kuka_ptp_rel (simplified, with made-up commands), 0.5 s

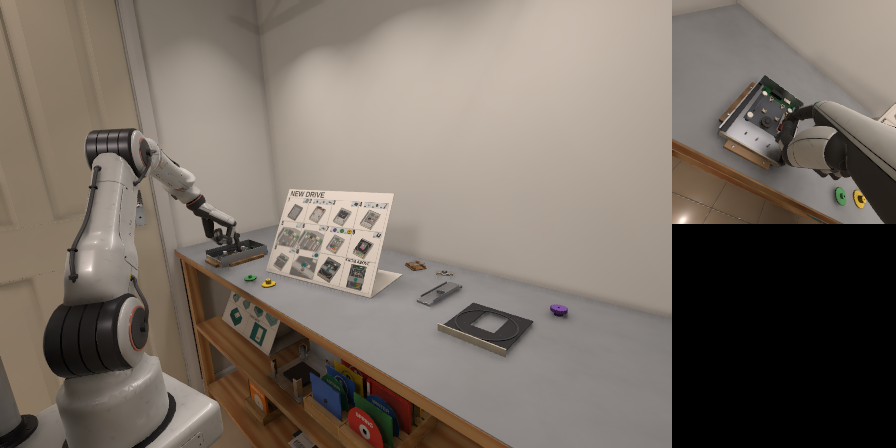R joints -44 31 77 -50 71 54, 608 415 55, -13 3 -99, 94 -31 -13, 0, tips 47 111 134, 41 156 172, 8 57 91, -14 53 83, -31 53 78. Torso joints 355. Base. Camera -138 -609 419, 81 54 -23, 54 -84 -7

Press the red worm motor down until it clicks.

PTP_REL {A1 0.01, A2 0.66, A3 0.75, A4 0.39, A5 -1.18, A6 0.84}
